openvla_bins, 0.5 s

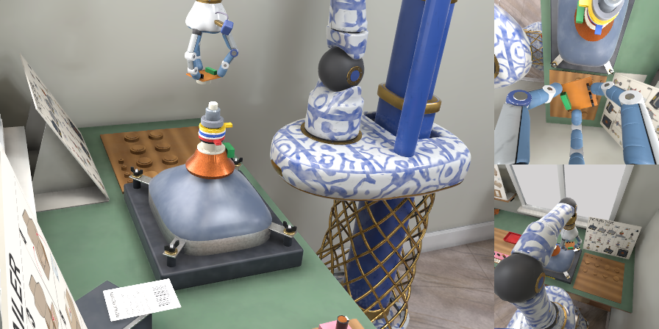R -91 -208 1247, -8 89 46, -100 -8 -2, 51, tips 0 -34 146, 29 16 146, -29 17 146. Base. Camera 711, 8 -89 -46

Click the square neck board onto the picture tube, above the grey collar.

149 157 39 124 179 154 65 128 128 128 128 128 128 128 128 128 128 128 128
